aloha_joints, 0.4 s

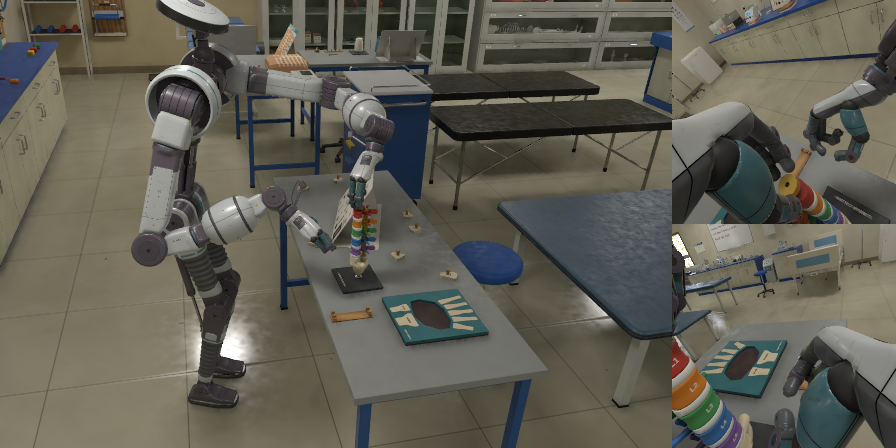R joints -8 20 -5 134 -18 -72 102, 517 -299 177, 66 25 -71, 35 -94 -1, 7, tips 24 39 134, 27 78 136, 9 54 92. L joints 90 12 -87 83 104 -61 -40, 602 -238 322, 0 1 -100, 26 96 1, 29, tips 22 -33 153, 34 -82 155, 9 -83 155. Torso joints 562. Base. Camera 607 -2115 1210, -4 89 -46, 100 6 3
[1.565, 0.203, -1.511, 1.456, 1.815, -1.066, -0.690, 0.24, 0.022, -0.033, 0.153, 0.034, -0.082, 0.155, 0.009, -0.083, 0.155, -0.141, 0.352, -0.080, 2.337, -0.314, -1.261, 1.782, 0.06, 0.024, 0.039, 0.134, 0.027, 0.078, 0.136, 0.009, 0.054, 0.092, 0.562, 0.000, 0.000, 0.000]

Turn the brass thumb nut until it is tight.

[1.678, 0.274, -1.675, 1.673, 1.425, -0.814, 0.169, 0.25, 0.021, -0.033, 0.153, 0.034, -0.083, 0.155, 0.009, -0.083, 0.154, -0.141, 0.351, -0.081, 2.336, -0.317, -1.263, 1.782, 0.06, 0.025, 0.039, 0.134, 0.027, 0.078, 0.136, 0.009, 0.054, 0.092, 0.562, 0.000, 0.000, 0.000]
